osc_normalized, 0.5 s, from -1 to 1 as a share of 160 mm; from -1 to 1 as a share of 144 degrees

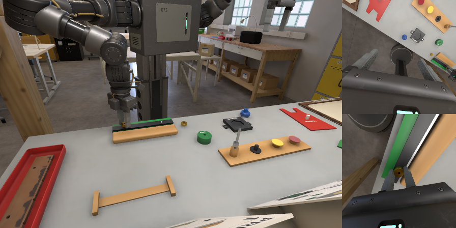R 349 -390 40, 0 0 -100, 95 32 0, 25. L 546 185 385, 0 0 -100, 0 -100 0, 110. Camera 930 -590 414, -70 52 -49, 58 81 3

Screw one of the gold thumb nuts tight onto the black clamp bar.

[0.001, 0.001, -0.002, 0.000, 0.000, -0.417, 1.00, 0.000, 0.000, 0.000, 0.000, 0.000, 0.000, -1.00]
